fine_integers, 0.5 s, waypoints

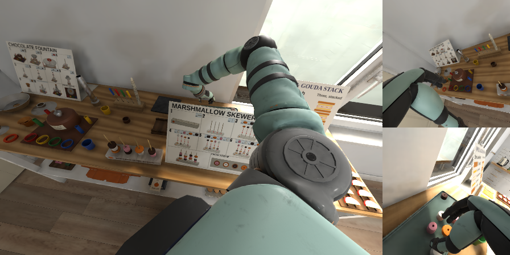R 499 -509 123, 26 -19 -95, -58 -82 0, 40, tips 12 13 104, 18 65 105, 3 66 105. L 414 145 519, 0 0 -100, -100 0 0, 81, tips 13 10 103, 18 -89 104, 3 -90 105. Base. Head -39 47. Camera 108 -51 607, 46 -43 -78, -62 -78 6
49915,-50893,12316,28639,-9112,4743,4016,1239,1284,10421,1771,6533,10530,300,6587,10533,41423,14495,51899,-22215,22185,-8,8060,1269,1033,10331,1783,-8905,10425,345,-8955,10524,0,0,0,-6763,8122

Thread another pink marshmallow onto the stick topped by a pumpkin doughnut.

48516,-55501,5960,28425,-9500,4778,4045,1246,1207,10419,1768,6537,10528,303,6592,10529,41417,14459,51900,-22220,22187,-12,8060,1269,1033,10331,1783,-8905,10425,345,-8955,10524,2,2,2,-6768,8121
